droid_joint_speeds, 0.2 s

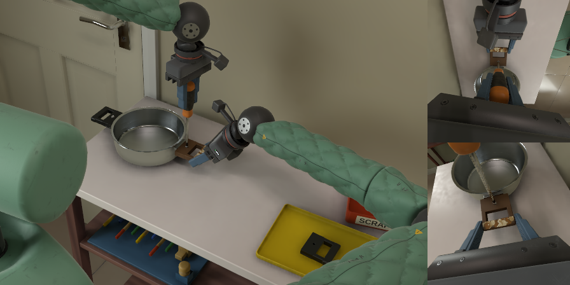R joints 89 31 -98 102 -73 42 -30, 754 106 47, -1 68 -73, 100 1 0, 66. L joints -50 147 50 105 119 -69 135, 753 150 199, -1 1 -100, -99 17 1, 28. Torso joints 544. Base. Camera -202 -455 972, 68 38 -62, 51 -86 4

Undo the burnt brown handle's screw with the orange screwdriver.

[0.00, 0.00, 0.00, 0.01, 0.00, 0.00, 0.01, 0.49, -0.04, -0.05, 0.12, 0.00, -0.05, -0.10, -0.09, 1.00, -0.002, 0.000, 0.000, 0.00]
